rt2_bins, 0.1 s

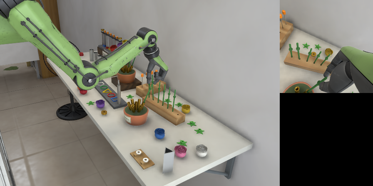R 580 -129 1043, -25 13 -96, 96 -12 -27, 6, tips 15 32 125, 15 62 126, 7 44 74, -10 40 66. Base. Camera 18 -977 1492, 45 77 -45, 87 -50 2

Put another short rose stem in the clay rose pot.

0 134 126 136 126 127 128 236 128 128 128 128 128 128 128 128 128 128 128 128 128 128 128
